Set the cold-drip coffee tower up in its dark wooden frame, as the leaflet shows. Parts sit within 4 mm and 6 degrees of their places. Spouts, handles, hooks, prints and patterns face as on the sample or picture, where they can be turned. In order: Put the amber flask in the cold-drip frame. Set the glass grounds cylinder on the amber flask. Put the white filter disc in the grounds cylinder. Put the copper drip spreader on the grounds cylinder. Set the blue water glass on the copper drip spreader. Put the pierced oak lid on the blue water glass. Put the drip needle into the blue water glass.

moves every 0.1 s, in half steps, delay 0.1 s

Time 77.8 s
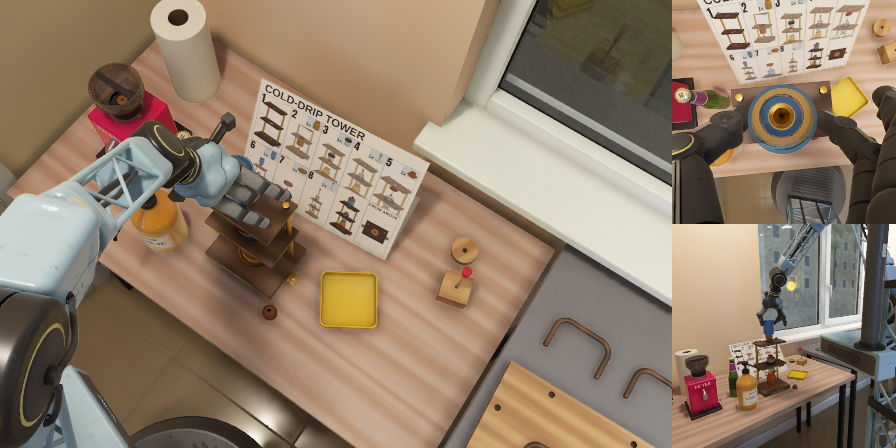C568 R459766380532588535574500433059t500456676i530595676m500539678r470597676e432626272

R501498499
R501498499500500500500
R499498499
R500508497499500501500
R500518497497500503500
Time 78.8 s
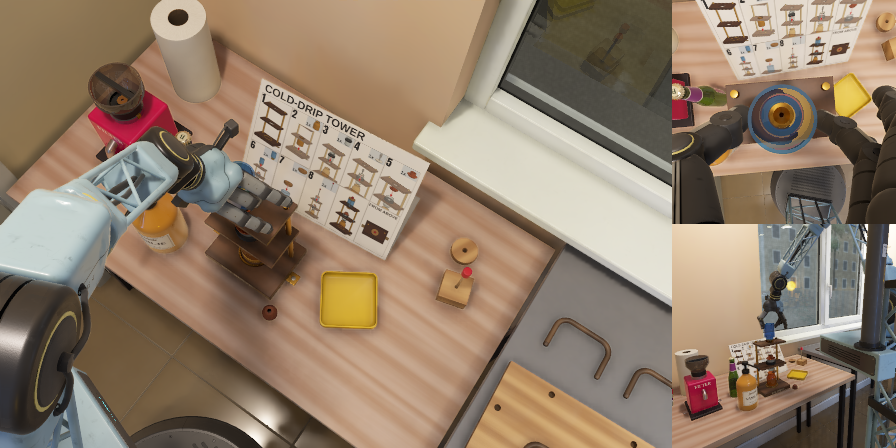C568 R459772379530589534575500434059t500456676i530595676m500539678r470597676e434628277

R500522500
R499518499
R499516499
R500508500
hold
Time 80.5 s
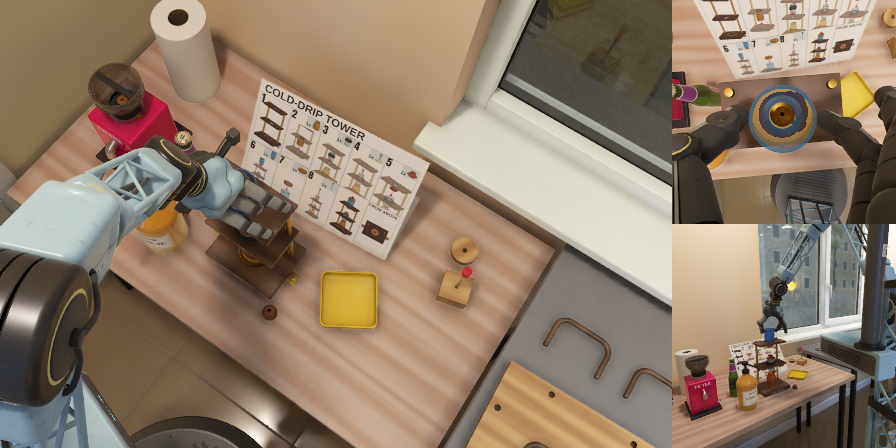C568 R459778380530589534575500434075t500449676i530603672m500548678r470605672e434629280

R501476499t500497500i500517488m500504500r500514491
R501462499i500512490
R507458501501502499500i500509493r500508493
R516460507503502494500t500498500m500502500r500505496
R534468520509504489500t500496500i500503498m500504500r500505496
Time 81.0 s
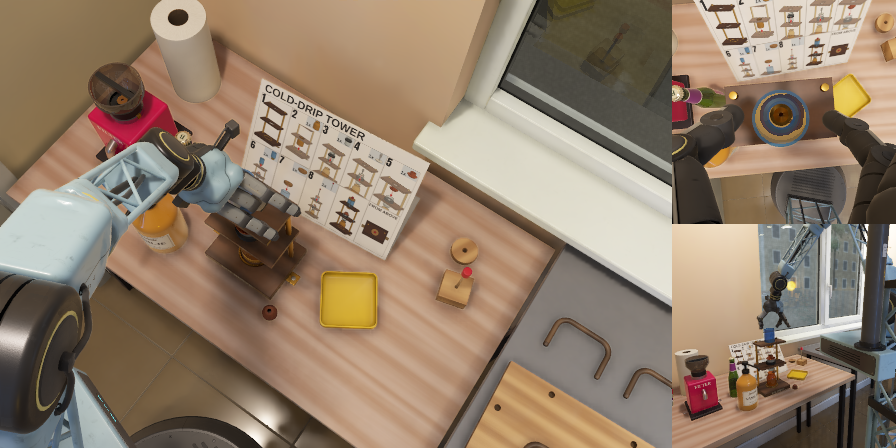C568 R461769380532588535574500433082t500446676i530624658m500552678r470616664e433627274

R555476527513506482500
R572488530514506480500r500505496
R580494527514506477500t500499500r500505495
R586502522514504477500e490512535
R588508515514502480500r500504496e495514535
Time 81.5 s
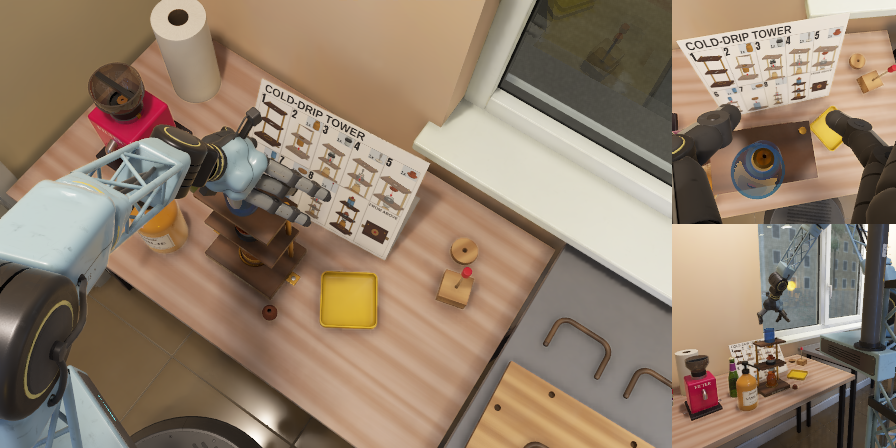C568 R479766387548577543571495430089t500443676i530625657m500555678r470621661e431629280

R588516506511500483500
R593524501509498486500
R596530495507496487500
R599538489507494490500
R599546487504490493500r500505496
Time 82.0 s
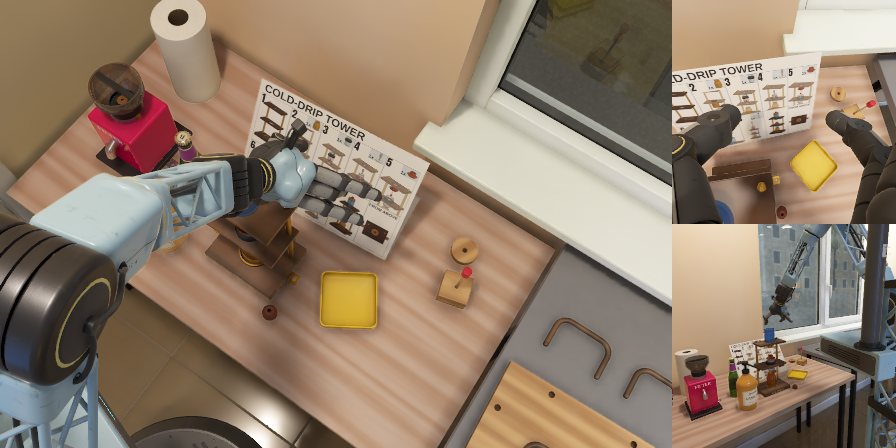C568 R502772387555568549572492431089t500443676i530625657m500555678r470621660e440634287

R602552484500488494500
R603558482499486496500
R599562481496486499500r500501499
R598564479494484500500
R593566481490482501500
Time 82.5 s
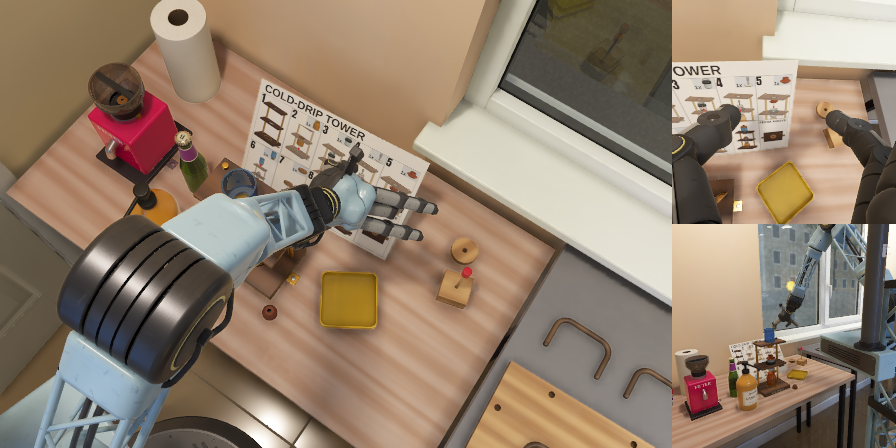C568 R528786383550568553579488440089t500443676i530625657m500555678r470625657e465644288

R591570481489482503500
R589574482487482507500
R588576484486482508500
R586576485482480510500
R581578488480480511500
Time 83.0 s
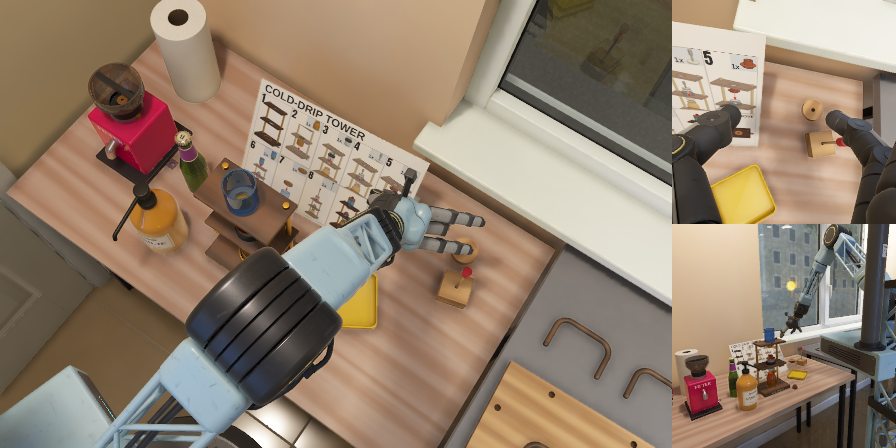C568 R550805379538577551589485456089t500443676i530625657m500555678r470625657e488659286

R578582491479482513500
R578584493477484514500
R576586498476484515500
R572586502473484515500
R568586503473488515500
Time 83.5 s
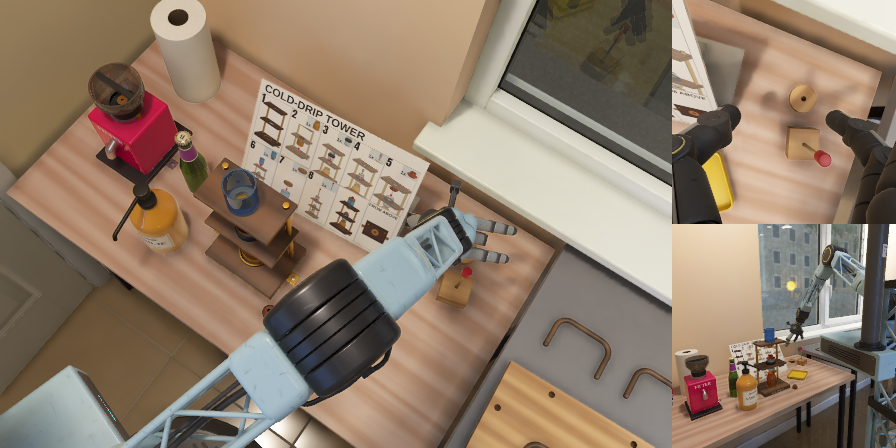C568 R570827378520591537596490473089t500443676i530625657m500555678r470625657e503681293

R561580508473488515500
R554574509476490515500
R548568509477492514500
R540558506480494511500
R528542506486496506500
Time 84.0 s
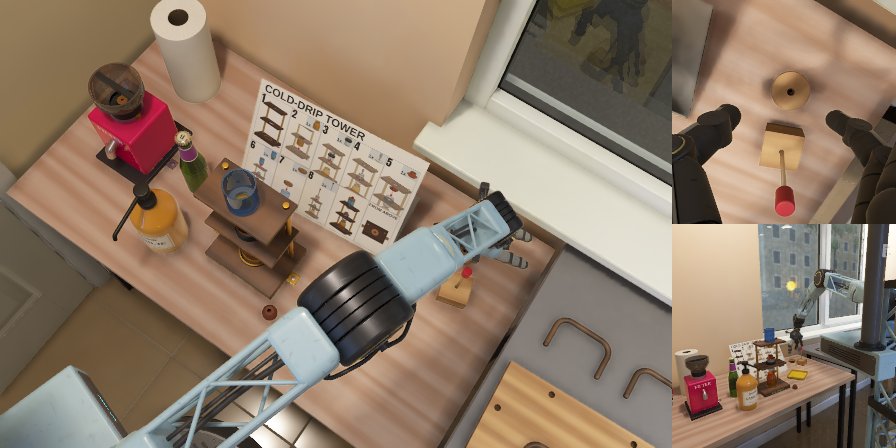C568 R582845379505598519598498482089t500443676i530625657m500555678r470625657e509705304

R518524504491496503500
hold
hold
hold
hold
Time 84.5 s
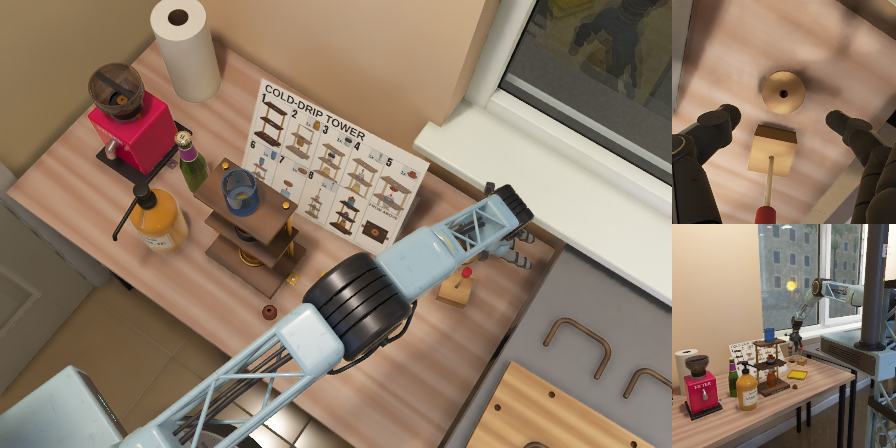C568 R585849380502599514599500484089t500443676i530625657m500555678r470625657e510718308

hold
R501516501t500503500m500497500
R500530503t500502500m500496500r500499501
R501546504t500506500i500497502m500490500r500496503
R501550507t500502500i500500499m500499500r500500499
